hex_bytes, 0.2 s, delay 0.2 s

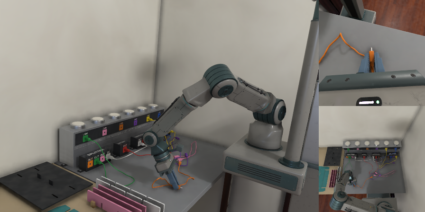R 112 554 1000, 48 87 -12, -24 -1 -97, 12. Camera 573, 2 22 98, 100 -8 0

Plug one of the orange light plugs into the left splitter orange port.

7F38026529398025D0F24
